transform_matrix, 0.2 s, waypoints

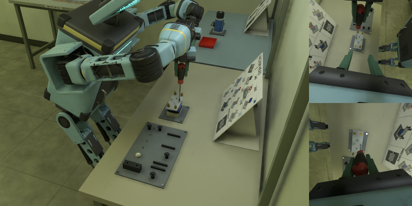R 417 36 232, 0 2 -100, 93 36 0, 33. L 387 205 263, 0 -66 -75, -100 0 0, 46. Base. Camera 694 -1068 856, -28 77 -57, 94 35 1
right matrix: -0.363 0.932 -0.003 0.417 0.932 0.363 0.018 0.036 0.018 0.004 -1.000 0.232; gripper: 0.033
left matrix: 0.002 -1.000 -0.002 0.387 -0.747 0.000 -0.664 0.205 0.664 0.003 -0.747 0.263; gripper: 0.046
base: 0.000 0.000 0.000

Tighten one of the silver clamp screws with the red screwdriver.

right matrix: 0.151 0.988 -0.010 0.415 0.988 -0.151 0.016 0.038 0.014 -0.013 -1.000 0.225; gripper: 0.001
left matrix: 0.003 -1.000 -0.003 0.388 -0.747 0.000 -0.665 0.205 0.665 0.004 -0.747 0.262
